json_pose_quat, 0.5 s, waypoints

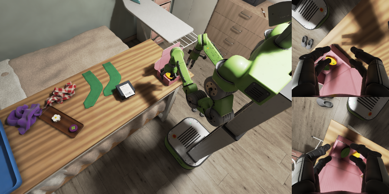R 448 -128 151, 10 0 -99, -49 87 -5, 49, tips 18 -32 146, 18 33 146, -18 32 146, -18 -33 146. L 449 122 151, 11 0 -99, 67 74 7, 50, tips 19 33 147, 18 -33 147, -18 -33 146, -18 33 147. Base. Camera -20 750 1057, 39 -36 -85, -61 -79 5
{"right": {"position": [0.448, -0.128, 0.151], "rotation": [0.050, -0.255, 0.965, -0.013], "gripper": 0.049, "thumb": [0.018, -0.032, 0.146], "index": [0.018, 0.033, 0.146], "middle": [-0.018, 0.032, 0.146], "ring": [-0.018, -0.033, 0.146]}, "left": {"position": [0.449, 0.122, 0.151], "rotation": [0.049, 0.358, 0.932, 0.020], "gripper": 0.050, "thumb": [0.019, 0.033, 0.147], "index": [0.018, -0.033, 0.147], "middle": [-0.018, -0.033, 0.146], "ring": [-0.018, 0.033, 0.147]}, "base": [0.000, 0.000, 0.000]}

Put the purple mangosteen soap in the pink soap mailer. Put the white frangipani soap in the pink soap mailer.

{"right": {"rotation": [0.050, -0.254, 0.966, -0.013], "thumb": [0.018, -0.033, 0.146], "index": [0.018, 0.032, 0.146]}, "left": {"position": [0.449, 0.121, 0.151], "index": [0.018, -0.033, 0.146], "middle": [-0.018, -0.033, 0.147]}, "base": [-0.007, 0.086, -0.031]}
